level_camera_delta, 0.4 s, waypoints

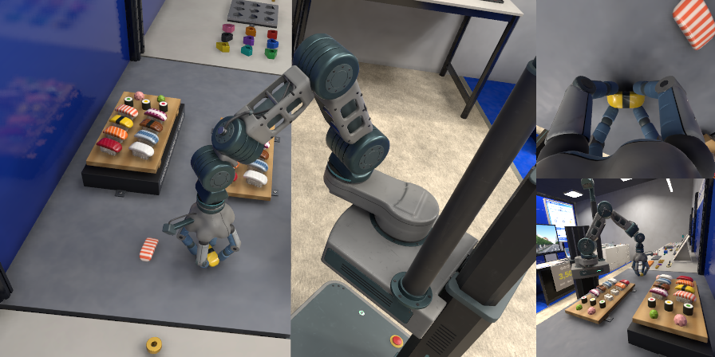R -33 831 643, 0 100 0, 16 0 99, 44, tips 0 -30 158, 30 0 158, 0 33 157, -32 0 158. Base. Camera 1660, 9 67 74, 99 -13 0

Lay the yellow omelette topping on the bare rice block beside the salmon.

R504448558500488500484t500509497i489500496m500488495r513500495 B500500500
